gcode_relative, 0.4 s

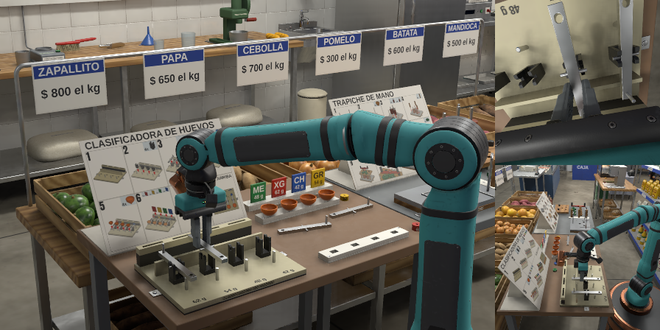R 506 330 88, 0 0 -100, -13 99 0, 15. Camera -842 872 767, 85 -42 -32, -44 -90 0

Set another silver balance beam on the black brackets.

G91 G1 X0.3 Y0.6 Z-9.0 A0.0 B0.0 C0.0 S0.1
